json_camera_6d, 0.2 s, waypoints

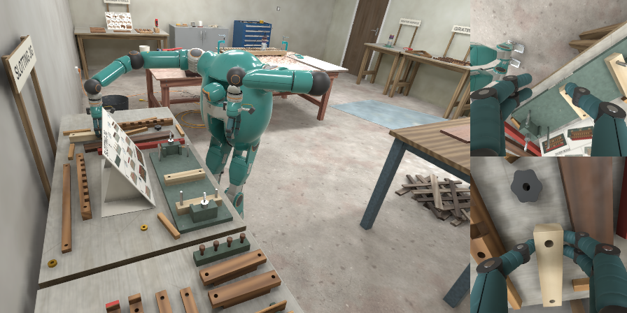R -679 -122 1436, -7 87 50, 29 49 -82, 31, tips 0 -24 145, 12 24 146, -12 24 146. L -14 -89 1152, -8 86 51, -26 47 -84, 46, tips 0 32 146, 12 -31 146, -12 -31 147. Base. Camera 721, 8 -86 -51
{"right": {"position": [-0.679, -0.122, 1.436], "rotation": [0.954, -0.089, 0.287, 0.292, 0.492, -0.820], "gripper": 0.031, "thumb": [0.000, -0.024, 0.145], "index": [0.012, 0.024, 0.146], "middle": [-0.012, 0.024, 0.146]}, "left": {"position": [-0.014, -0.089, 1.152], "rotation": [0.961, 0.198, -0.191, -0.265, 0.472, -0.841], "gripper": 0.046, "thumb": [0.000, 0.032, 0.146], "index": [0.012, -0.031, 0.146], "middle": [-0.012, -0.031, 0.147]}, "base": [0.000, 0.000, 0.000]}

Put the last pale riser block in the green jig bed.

{"right": {"position": [-0.642, -0.145, 1.418], "rotation": [0.954, -0.089, 0.288, 0.293, 0.491, -0.820], "gripper": 0.016, "thumb": [0.000, 0.008, 0.129], "index": [0.012, -0.003, 0.136], "middle": [-0.012, -0.003, 0.135]}, "left": {"position": [-0.013, -0.089, 1.152], "rotation": [0.961, 0.199, -0.191, -0.264, 0.472, -0.841], "gripper": 0.046, "thumb": [0.000, 0.032, 0.146], "index": [0.012, -0.031, 0.146], "middle": [-0.012, -0.032, 0.147]}, "base": [0.000, 0.000, 0.000]}
